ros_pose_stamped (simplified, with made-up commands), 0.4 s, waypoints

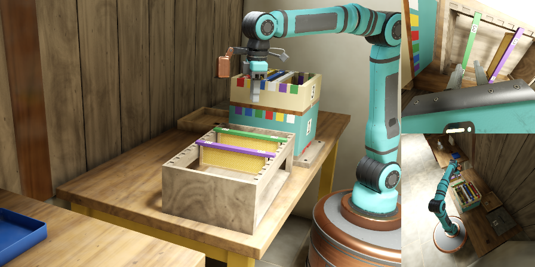R 609 340 278, 0 0 -100, -16 99 0, 27. Camera 673 1708 609, 7 -94 -32, -100 -9 3
pose: {position: {x: 0.6091, y: 0.3398, z: 0.2780}, orientation: {x: 0.083, y: -0.997, z: 0.002, w: 0.001}}
gripper: {position: 0.0272}

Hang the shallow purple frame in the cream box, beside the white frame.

pose: {position: {x: 0.6657, y: 0.4760, z: 0.1884}, orientation: {x: -0.165, y: -0.986, z: 0.000, w: 0.001}}
